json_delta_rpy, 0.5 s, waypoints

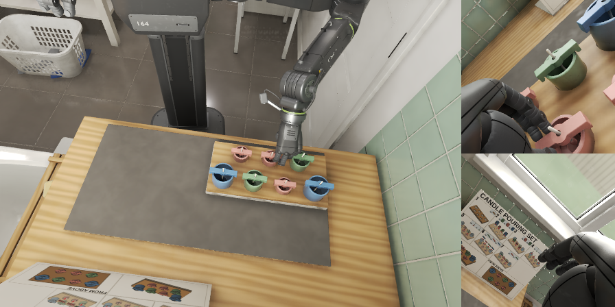R 492 -25 508, 10 -6 -99, 97 -23 11, 81, tips 13 -10 103, 18 89 104, 3 90 105, -11 90 102, -24 88 86. L 504 320 71, 0 1 -100, -99 13 0, 13, tips 12 -25 105, 20 -50 106, 6 -52 105, -8 -35 48, -18 -35 44. Base. Camera 848 132 713, -48 8 -87, 5 100 6

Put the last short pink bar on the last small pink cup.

{"right": {"position": {"x": 0.1, "y": 0.0, "z": 0.0}}, "left": {"position": {"x": -8.3, "y": 23.2, "z": 58.5}, "grip": 0.51, "thumb": {"thumb_x": -0.1, "thumb_y": 12.9, "thumb_z": 0.1}, "index": {"index_x": 0.0, "index_y": -15.6, "index_z": 0.0}, "middle": {"middle_x": 0.0, "middle_y": -14.5, "middle_z": 0.0}, "ring": {"ring_x": 0.0, "ring_y": 0.1, "ring_z": 4.2}, "little": {"little_x": 0.9, "little_y": 2.3, "little_z": 5.1}}, "base": {"forward": -0.1, "left": 0.1, "turn_left": 0.0}}
